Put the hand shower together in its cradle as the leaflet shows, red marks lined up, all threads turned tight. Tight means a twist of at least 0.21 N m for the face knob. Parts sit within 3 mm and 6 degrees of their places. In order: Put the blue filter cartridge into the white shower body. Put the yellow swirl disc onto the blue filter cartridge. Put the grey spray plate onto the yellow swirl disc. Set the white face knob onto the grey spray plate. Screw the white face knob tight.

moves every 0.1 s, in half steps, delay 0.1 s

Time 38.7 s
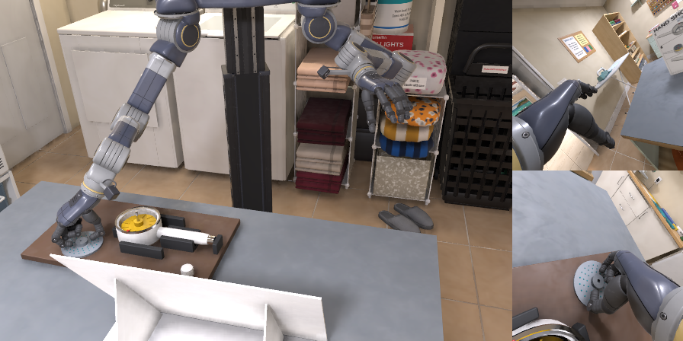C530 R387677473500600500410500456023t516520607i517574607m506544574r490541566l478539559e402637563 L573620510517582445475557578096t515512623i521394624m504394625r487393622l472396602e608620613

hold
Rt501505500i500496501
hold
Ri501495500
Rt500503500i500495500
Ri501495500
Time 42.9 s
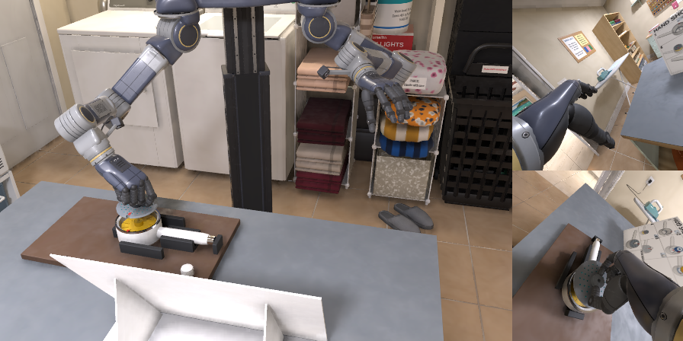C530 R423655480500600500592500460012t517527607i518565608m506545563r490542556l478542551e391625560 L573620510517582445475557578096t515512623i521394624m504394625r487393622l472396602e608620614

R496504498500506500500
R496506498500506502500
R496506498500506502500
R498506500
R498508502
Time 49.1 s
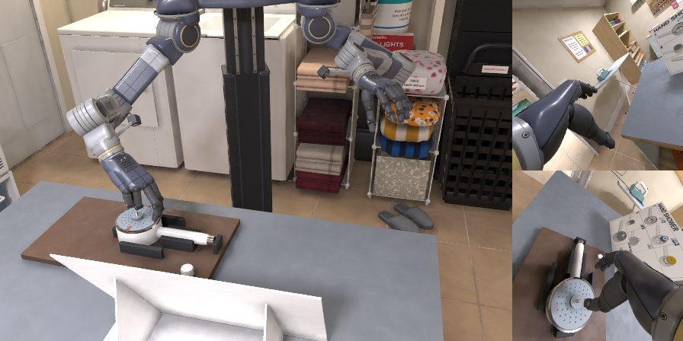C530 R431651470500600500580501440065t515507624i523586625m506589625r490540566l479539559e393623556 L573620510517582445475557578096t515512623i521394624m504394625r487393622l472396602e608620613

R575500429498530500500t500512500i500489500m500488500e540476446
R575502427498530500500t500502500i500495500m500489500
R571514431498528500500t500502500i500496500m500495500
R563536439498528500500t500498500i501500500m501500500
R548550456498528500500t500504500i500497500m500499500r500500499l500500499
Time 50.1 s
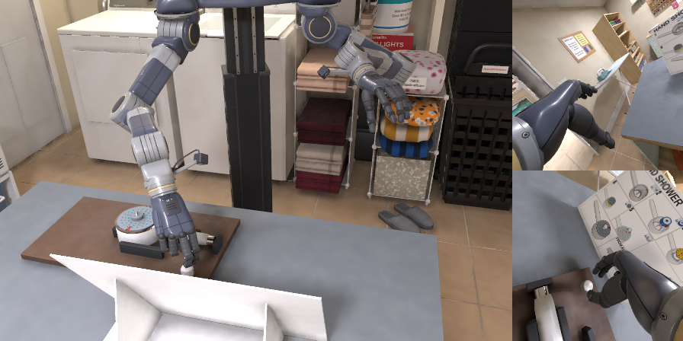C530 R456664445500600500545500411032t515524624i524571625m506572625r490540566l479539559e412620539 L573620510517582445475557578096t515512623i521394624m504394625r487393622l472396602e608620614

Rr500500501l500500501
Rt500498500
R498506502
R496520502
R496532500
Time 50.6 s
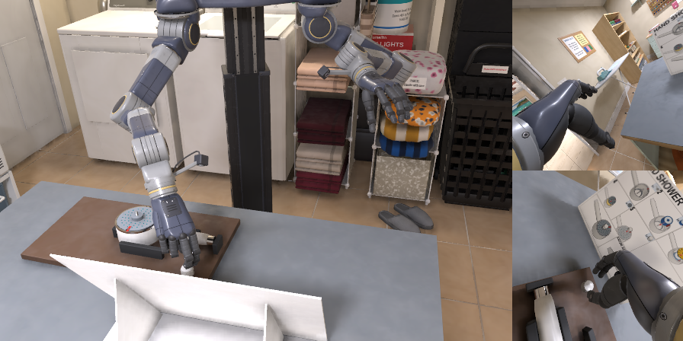C530 R456665445500600500545500411036t515521624i524572625m506572625r490540566l479539560e412620539 L573620510517582445475557578096t515512623i521394624m504394625r487393622l472396602e608620614

R496536500
R498532502
R498522502
R500512502
R500506502e498496498
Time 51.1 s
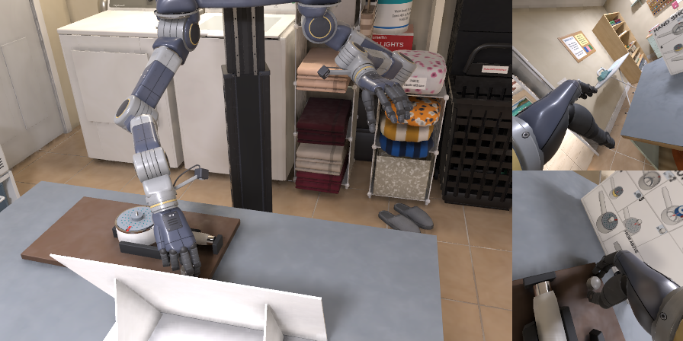C530 R455673445500600500545500411036t515521624i524572625m506572625r490540566l479539560e414623540 L573620510517582445475557578096t515512623i521394624m504394625r487393622l472396602e608620614

hold
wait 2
R498498502t500503500i500497500m500497500
Rt500505500i500496500m500495500
R498498500i500496500m500495500
Rt500504500i500496500m500495500
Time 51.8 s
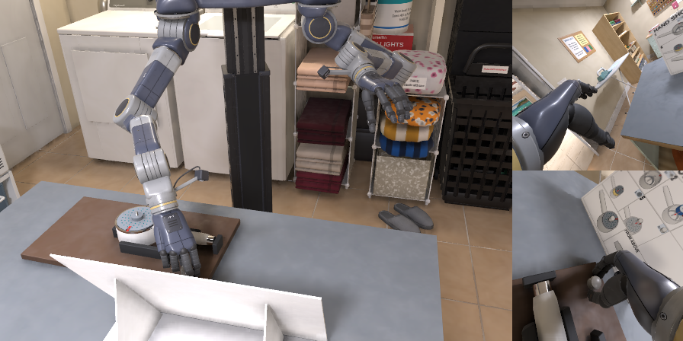C530 R455674445500600500545500411031t515523624i524570625m506570625r490540566l479539560e414622540 L573620510517582445475557578096t515512623i521394624m504394625r487393622l472396602e608620614

Rt500504500i500496500m500495500
Rt500504500i500496500m500495500
Rt500499500i500495500m500495500
R498496504t500503499i500499500m500498499
R498488504t500509498i499498499m500497498r500501498l500500498
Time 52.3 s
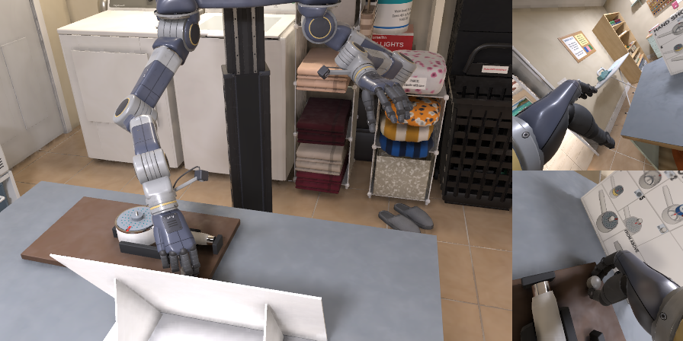C530 R455674445500600500545500411023t515527625i524565626m506564626r490540566l479539560e414622540 L573620510517582445475557578096t515512623i521394624m504394625r487393622l472396602e608620614

R498478502t501516496i499497499m500496498r500500497l501500497
R500462502t501516496i499494498m500494497
R500450502500496500500i499493498m500493497r500500497l501501497
R500436502500484500500i499492498m500492497r500500497
R496428504500470500500r500500497l501500498
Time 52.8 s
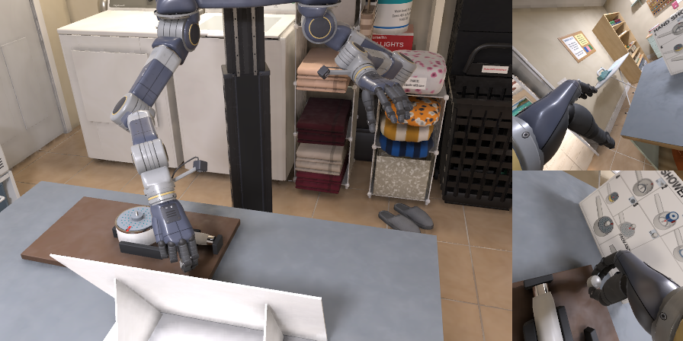C530 R455666445500600500546500411020t516529624i524565625m506564625r490540563l479539557e412620539 L573620510517582445475557578096t515512623i521394624m504394625r487393622l472396602e608620614

R485428517500454500500r500500497l500500498
R469436533500442500500
R454458550502436498500r500500497l500500498
R445480561502436498500e470484507
R439494565500436500500r500501498l500501498
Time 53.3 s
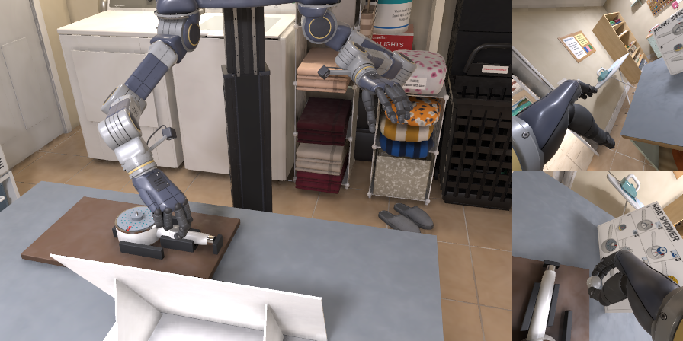C530 R449650451500600500580500440020t516529624i524565625m507563625r490540559l479540553e408614538 L573620510517582445475557578096t515512623i521394624m504394625r487393622l472396602e608620614

R439498565500434500500
R439502565502434500500
R439502567502436500500r499501499l500501499
R439500567502436500500
R443502565502436500500
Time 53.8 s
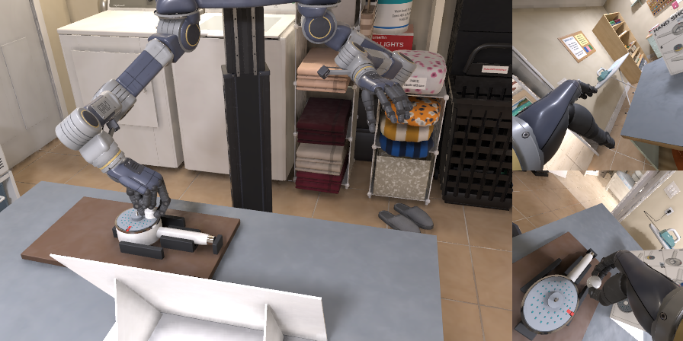C530 R433649468500600499600500497020t516529624i524565625m507563625r490541557l478541551e401611540 L573620510517582445475557578096t515512623i521394624m504394625r487393622l472396602e608620614

R454510552502448502500r500502499
R468518535502462502500
R483514521502478502500
R494506508
R500502504
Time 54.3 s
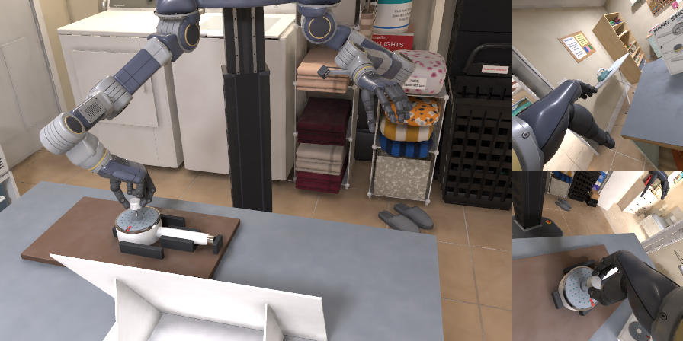C530 R422651479500600500593500538020t516529624i524565625m507563625r490543556l478542551e399609540 L573620510517582445475557578096t515512623i521394624m504394625r487393622l472396602e608620614

hold
hold
R500500502
hold
hold
R500504502
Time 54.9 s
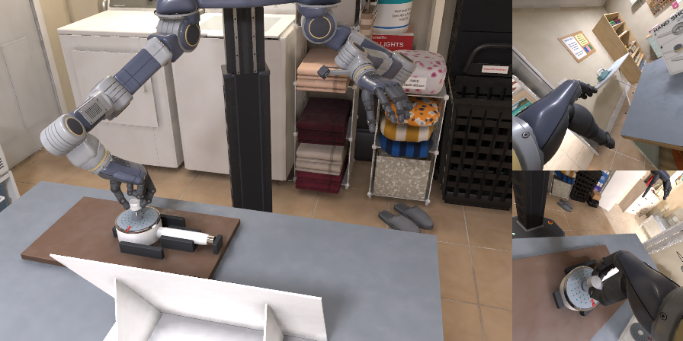C530 R422652479500600500592500538020t516529624i524565625m507563625r490543556l478542551e399609540 L573620510517582445475557578096t515512623i521394624m504394625r487393622l472396602e608620614

R498508500
R500510500e502494498
R500510502
R498508502
R500506504
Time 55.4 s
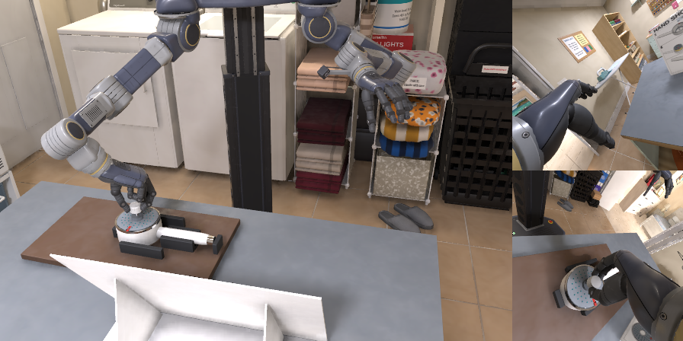C530 R422654479500600500592500538020t516529624i524565625m507563625r490543556l478542551e399608540 L573620510517582445475557578096t515512623i521394624m504394625r487393622l472396602e608620614

R502504504
R500506502
R500506502
R500504502
R500502502
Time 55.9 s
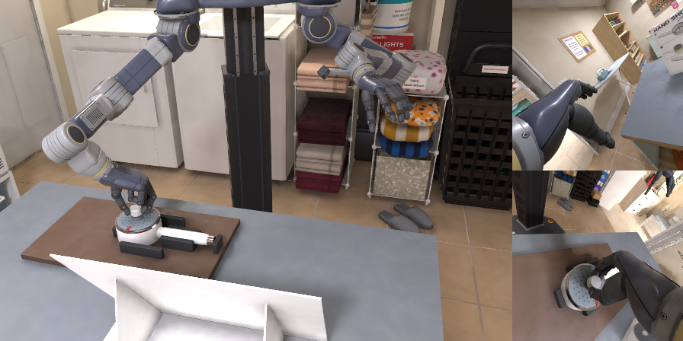C530 R422656479500600500592500538020t515529624i524565625m507563625r490543556l478542551e400609540 L573620510517582445475557578096t515512623i521394624m504394625r487393622l472396602e608620614

hold
hold
R500502502500546500500
R498502504500590500500
R496502506500606500500e460576592
R496502504500610500500
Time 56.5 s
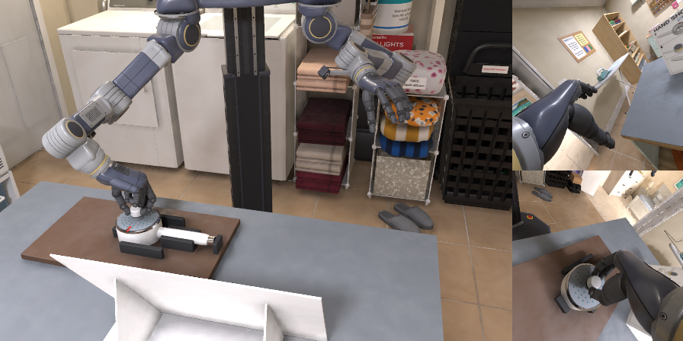C530 R422656479499600500600501507020t515529624i524565625m507563625r490543556l478542551e395616548 L573620510517582445475557578096t515512623i521394624m504394625r487393622l472396602e608620614

R498502504500610498500
R500502504498610498500
R500502504500610500500e517554563
R500502504500608500500
R500502504500608500500
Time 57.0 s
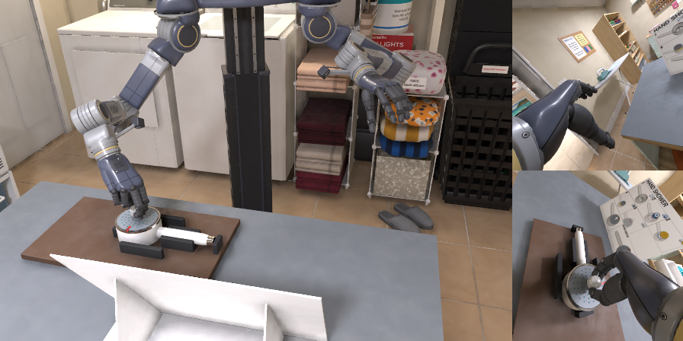C530 R422656479500600501558500419020t514529624i524565625m507563625r490543556l478542551e394634569 L573620510517582445475557578096t515512623i521394624m504394625r487393622l472396602e608620614

R500502504500608500500
R502502502500608500500
R502502502500610502500t503514496e538508462
R502502502500610502500
R502502502500610502500
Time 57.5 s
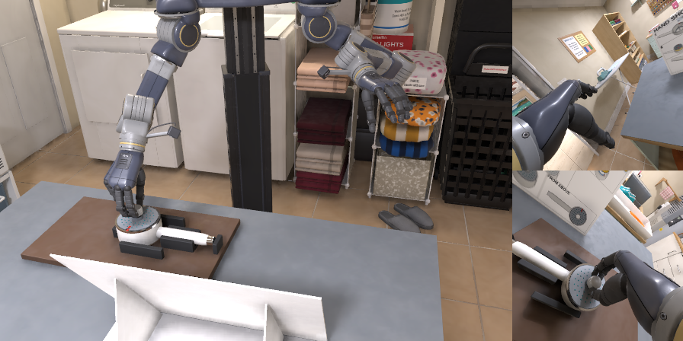C530 R422656480500600500462500407020t514529624i524565625m507563625r490543556l478542551e404641569 L573620510517582445475557578096t515512623i521394624m504394625r487393622l472396602e608620613

R502502502500610500500e545476424
R502502502500604500500
R502500500500576502500
R502498498500546502500e561500471
R500498500500534500500e590520490
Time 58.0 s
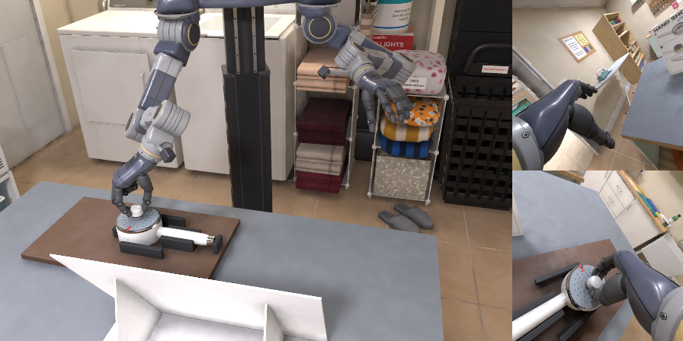C530 R422656480500600500404500474020t515529624i524565625m507563625r490543556l478542551e416636551 L573620510517582445475557578096t515512623i521394624m504394625r487393622l472396602e608620613

R500500504500530500500e600520495
R498502504500530502500e588508492
R498500502500530502500e574496489
R498500502500532500500e565488485
R498500502500542500500e573474477
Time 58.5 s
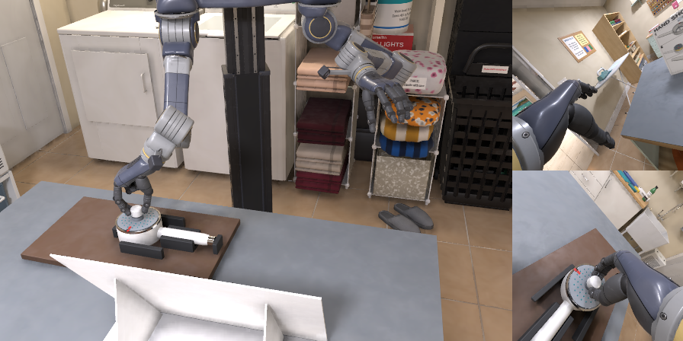C530 R422656479500600500400500503020t515528624i524565625m507563625r490543556l478542551e438639549 L573620510517582445475557578096t515512623i521394624m504394625r487393622l472396602e608620614

R498500502500556500500e583456466
R500500502500564500500e580440458
R502502502500550500500e555446466
R502502502500522500500t503515496m499494498
hold
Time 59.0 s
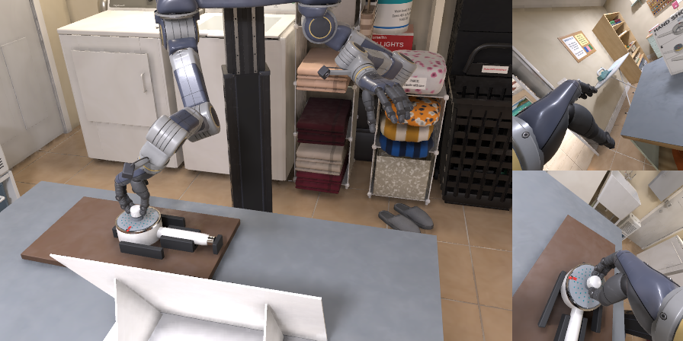C530 R423656479500600500412500548020t516528624i524565625m507563625r490543556l478542551e457628541 L573620510517582445475557578096t515512623i521394624m504394625r487393622l472396602e608620613

hold
Rt501507498i500497499m500497499
Rt499500500i500499500m501500500e508496498
Rt499498500i500501500m501502500
R496500502500492500500t499498500i500503500m500503500
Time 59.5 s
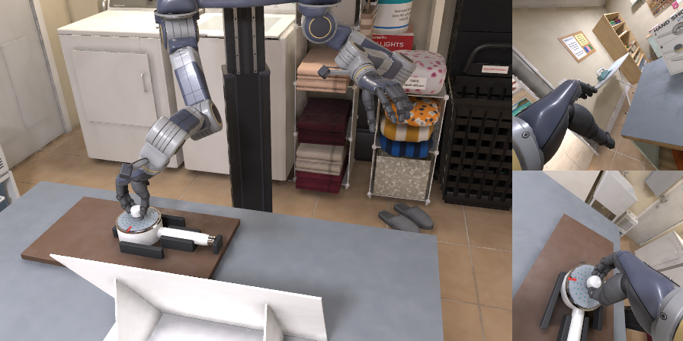C530 R423657480500600500413500550021t516528624i524565625m506563625r490543556l478542551e459627540 L573620510517582445475557578096t515512623i521394624m504394625r487393622l472396602e608620614

R496500502500454500500t500497500i500504500m500504500
R498500502500414500500t500496500i500505500m500506500r500499502l500499501
R498498504500396500500t499496500i500503500m500505500r500500504l501497503
R498498504500394500500t499498500r500499504l501498505
R498498502500394500500t499500500r500498507
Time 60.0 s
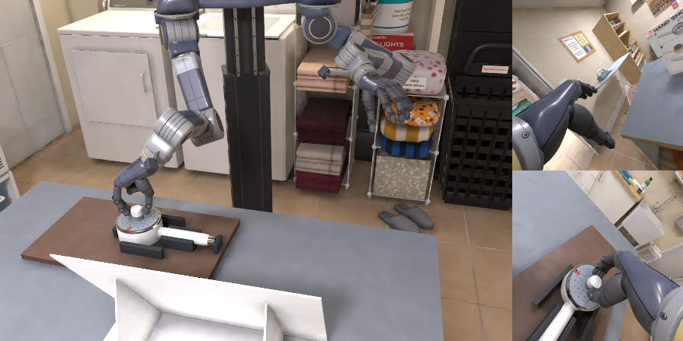C530 R423657479500600500400500498032t516523624i524570625m507570625r490542558l478540552e458638551 L573620510517582445475557578096t515512623i521394624m504394625r487393622l472396602e608620613

R498498500500392500500r500498505l500500502
R498500500500392500500r500500503l500501503
R498500502500394500500r500500502
R498500504500394498500l500500503
R498500502500394498500
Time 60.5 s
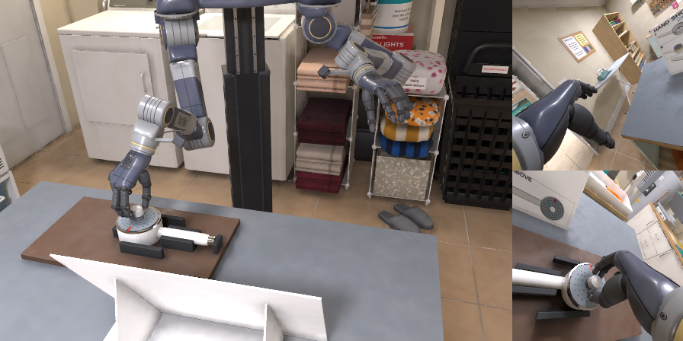C530 R423657479499600501449500414033t515523624i524570625m507571625r490541564l478540557e449649565 L573620510517582445475557578096t515512623i521394624m504394625r487393622l472396602e608620613

R496498500498394498500r500499501
R496498500500392498500
R498500502500392498500
R498498502500394498500
R498498502502394498500
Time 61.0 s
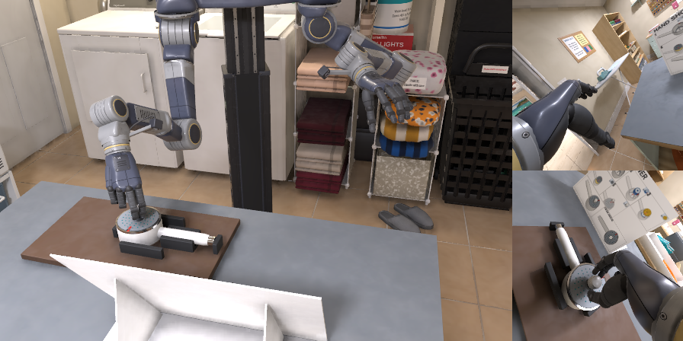C530 R423656479499600500545500411033t515523624i524570625m507571625r490540566l478539559e439646558 L573620510517582445475557578096t515512623i521394624m504394625r487393622l472396602e608620613

R498496502502396498500
R498496502500412498500
R498498502500430498500
R500498502500438500500
R502496502500436500500e443456479
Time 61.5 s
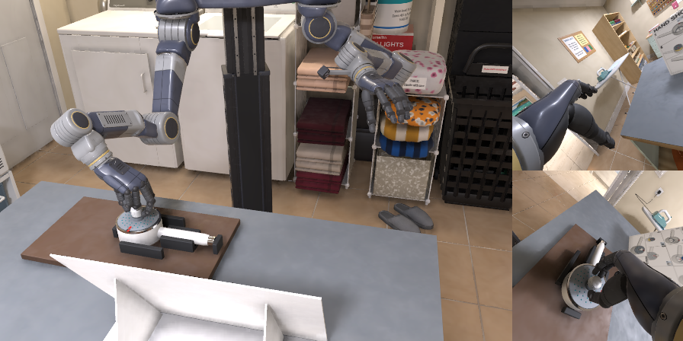C530 R422656479500600500597500477033t515523624i524570625m507571625r490540566l478539559e426633544 L573620510517582445475557578096t515512623i521394624m504394625r487393622l472396602e608620614

R502496502500434500500e421448486
R496500504500434500500e429436481
R496500504500446498500e455440480
R496500502500474498500
hold
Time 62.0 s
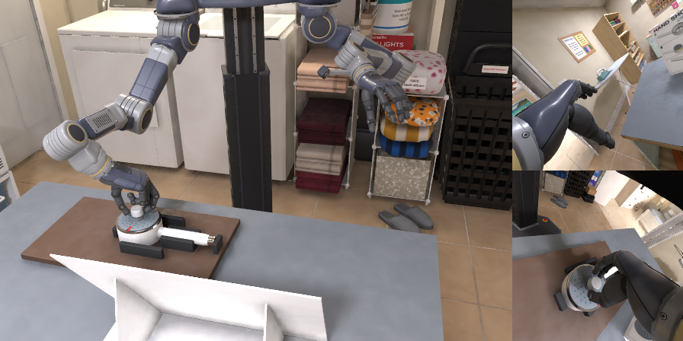C530 R422656479500600500593500536033t515523624i524570625m507571625r490540566l478539559e411619539 L573620510517582445475557578096t515512623i521394624m504394625r487393622l472396602e608620614

R502498502500500500500
hold
Rt500505500i500495500m500495500
hold
Rt500505500i500495500m500495500
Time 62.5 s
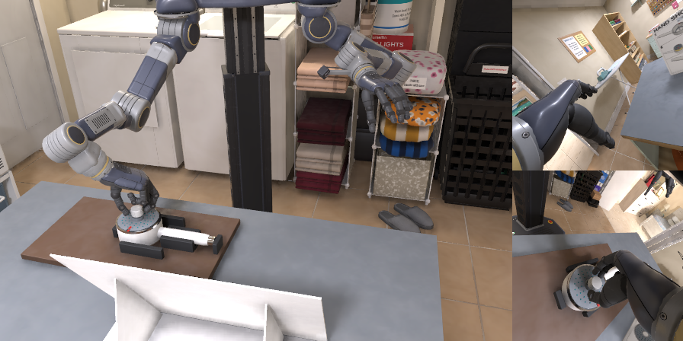C530 R422656479500600500592500538031t515523624i524570625m507570625r490540566l478539559e411618538 L573620510517582445475557578096t515512623i521394624m504394625r487393622l472396602e608620614

Rt500504500i500495500m500495500
R500498504500502500500t500499500i500495500m500499500
Ri500497500
Rt501507498i499498499m500497498
R498500502t501515496i499496498m499494497r500500497l501500498
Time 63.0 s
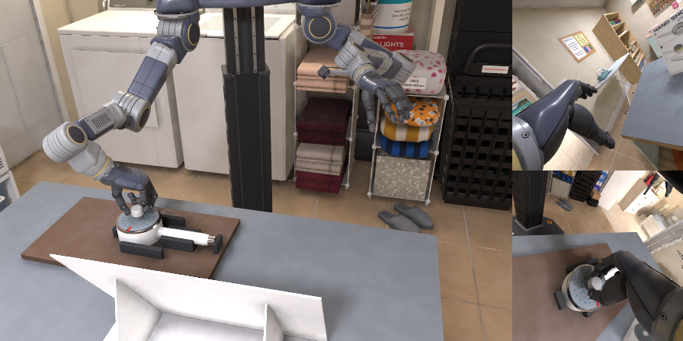C530 R422656480500600500593500537024t515526625i524563626m507566626r490540566l478539559e411618539 L573620510517582445475557578096t515512623i521394624m504394625r487393622l472396602e608620614

R498500502500520500500t501514497i499495498
R500498502498562500500t501512497i499494498r500500497l501501497
R500498502498594500500m500494498r500500497
R500500502500604500500r500500497l501500498
R500500502500606500500t501512497i499494498m500493498r500500497l500500498
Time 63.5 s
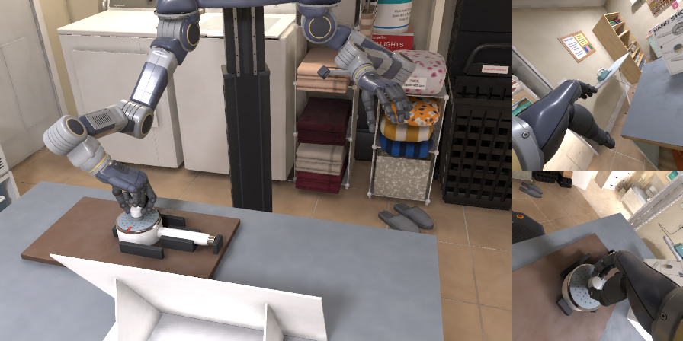C530 R422656480500600500600500498020t515529624i524563625m506565625r490540562l479540556e411628546 L573620510517582445475557578096t515512623i521394624m504394625r487393622l472396602e608620614

R500500502500608500500t501514496i499493498m500492497r500500497l500500498e529566567
R500498500500608500500t501516496i499492498m500491497l500500498
R500500500500606500500r500501497l500501498
R500500502500606500500l500501498
R498500502500608500500
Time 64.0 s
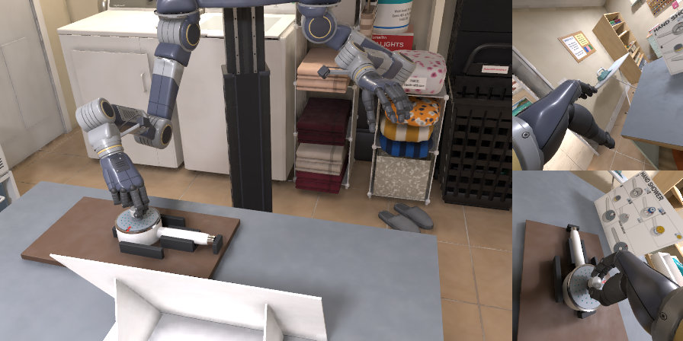C530 R423656479500600500551500414020t515529624i524562625m507565625r491540559l479540553e420645564 L573620510517582445475557578096t515512623i521394624m504394625r487393622l472396602e608620614

R500500502500608500500
R500500502500606500500r499501499l500501499
R498500502500606500500
R498500502500608502500
R498500502502608502500r500502499
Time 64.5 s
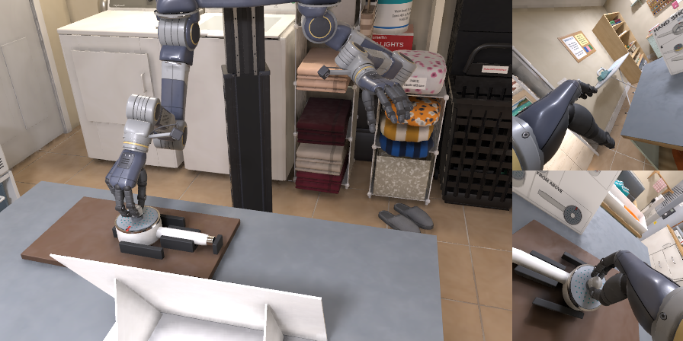C530 R423656479501600500454500411020t514529624i524562625m507565625r490541556l478542551e430650567 L573620510517582445475557578096t515512623i521394624m504394625r487393622l472396602e608620614

R498500502502608500500
R498500502500598500500
R498500504500578502500
R500500504500560500500t502513496i498494498m499492497
R498498504500554500500t502511497i498495499m499493498
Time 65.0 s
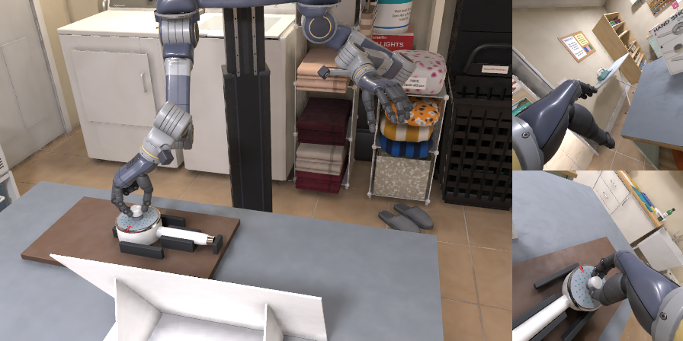C530 R422656479500600500402500482020t514529624i524562625m507565625r490543556l478542551e438642553 L573620510517582445475557578096t515512623i521394624m504394625r487393622l472396602e608620614

R498498502500558500500t502513496i498494498m499492497e556466463
R498500502500562500500t501515496i499493498m500491497e588456462
R500500504500562500500t501514496i499494498m500493497e588444460
R502500504500554500500t501516495i499493498m500492497e564442463
R502500504500530500500
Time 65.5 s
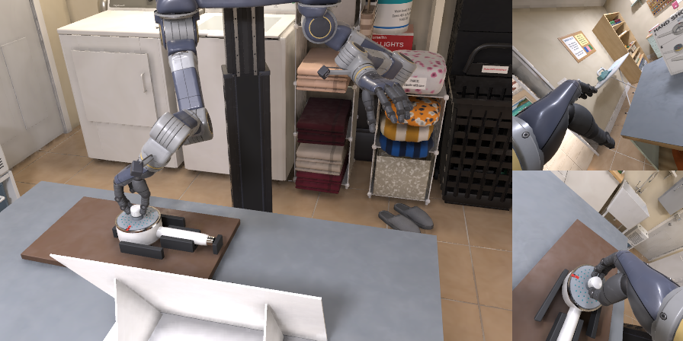C530 R422656479499600500407500538020t515528624i524562625m506564625r490543556l478542551e454631543 L573620510517582445475557578096t515512623i521394624m504394625r487393622l472396602e608620614

hold
R496502502500502498500
hold
hold
R498500504500498500500t500510497i499495498m500494498e506498500
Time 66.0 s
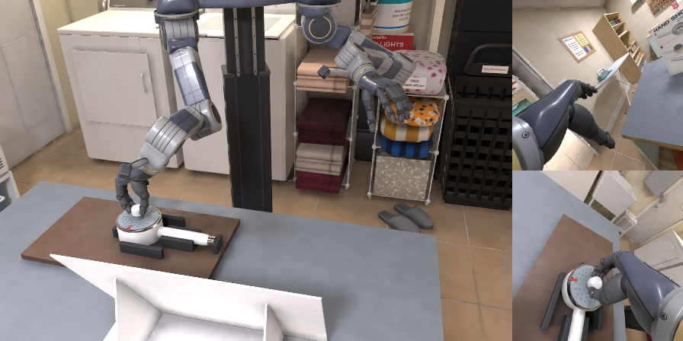C530 R423656479500600500414500551020t516529624i524562625m506565625r490543556l478542551e458627540 L573620510517582445475557578096t515512623i521394624m504394625r487393622l472396602e608620614

Rt500502500i500499500m500499500e510496502
Rt500499500i500501500m500501500
R498500502500490498500t500498500i500503500m500503500
R498502502500452498500t500497500i500504500m500504500
R496502502500414498500t499496500i500506500m500505500r500499501l500500501
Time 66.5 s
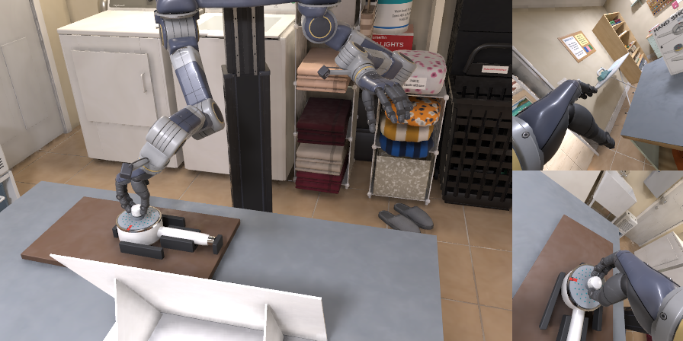C530 R423656480500600500412499548023t516527624i524564625m506566625r490543556l478542551e459627541 L573620510517582445475557578096t515512623i521394624m504394625r487393622l472396602e608620614

R496498502498396500500i499506500m500503500r500498504l501498503
R498496502498392500500i499504500r500499504l501497504
R498498502500392500500i500501500r500499507l500499503
R498500500500392500500r500499505l500499502
R498500500498394500500r500500504l500500502
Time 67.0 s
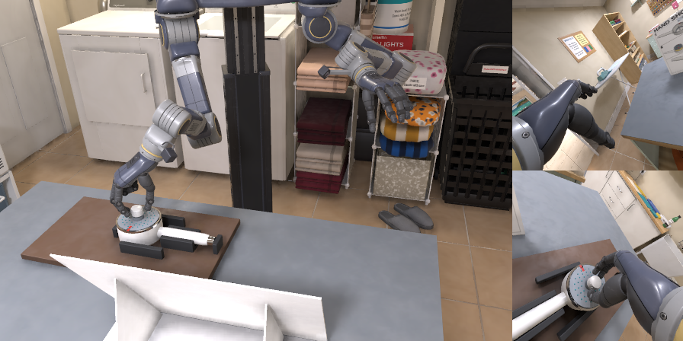C530 R423656480500600501409500459033t515523624i523571625m506570625r490541560l479540555e455644558 L573620510517582445475557578096t515512623i521394624m504394625r487393622l472396602e608620614

R498500502498394500500r500500502
R496500502500394498500r500500502l500500502
R496498502500392498500
R498498500500392498500l500500502
R498498500500394498500r500500501
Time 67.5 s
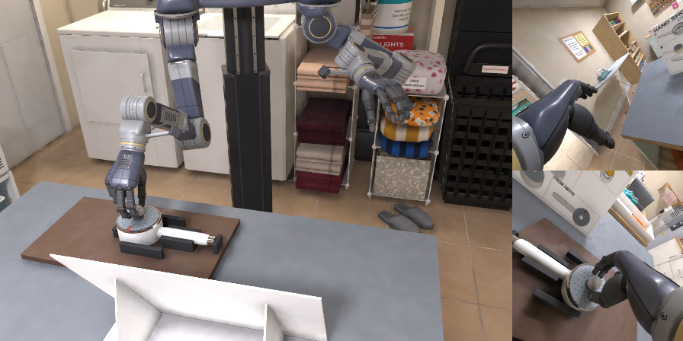C530 R423656480500600501486501401033t515523624i524571625m506570625r490541565l478539557e446649565 L573620510517582445475557578096t515512623i521394624m504394625r487393622l472396602e608620614

R498500502500394498500
R498498502500392498500l501500501
R498498502500392498500
R498498502500396498500
R498498502500412498500
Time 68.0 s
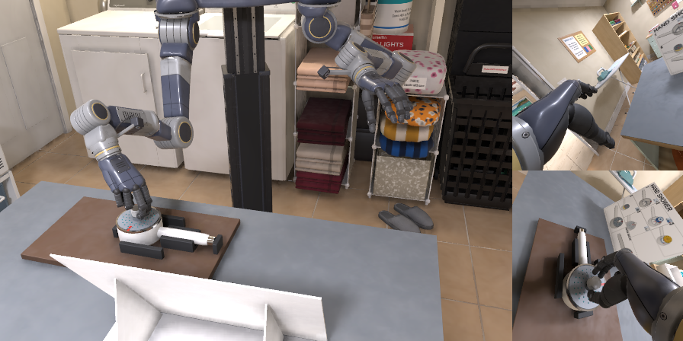C530 R423656479499600500577501436033t515523624i524571625m506570625r490541566l479539559e433640551 L573620510517582445475557578096t515512623i521394624m504394625r487393622l472396602e608620614

R498496502500430498500
R500496502500438500500
R500498502500438500500e443458479
R500498502500434500500e421450486
R496500504500434500500e427436481
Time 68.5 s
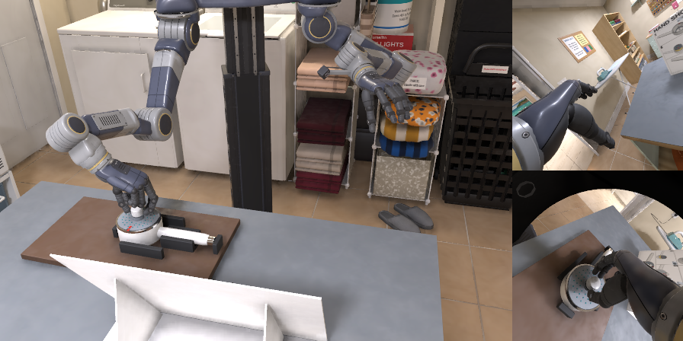C530 R423656479500600500600500502033t515523624i524571625m506570625r490541566l479539559e421628542 L573620510517582445475557578096t515512623i521394624m504394625r487393622l472396602e608620614

R496500502500446498500e453440480
R498500502500474498500
hold
hold
hold
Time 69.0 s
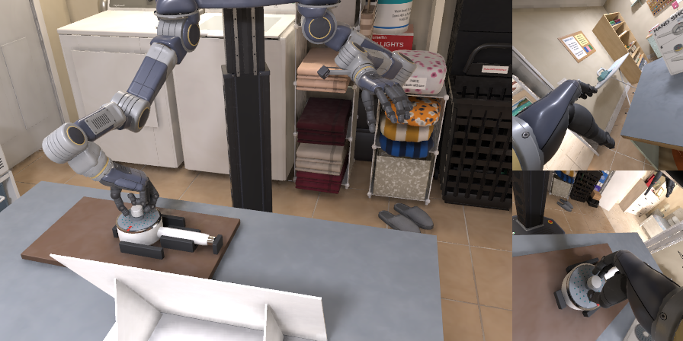C530 R422656479500600500592500538033t515523624i524571625m506570625r490541566l479539559e411618538 L573620510517582445475557578096t515512623i521394624m504394625r487393622l472396602e608620613

Rt500505500i500495500m500495500
hold
Ri500495500m500495500
Rt500504500i500495500m500495500
Rt500499500i500495500m500498500
R498498502500502500500t500503499i499498499m500498499
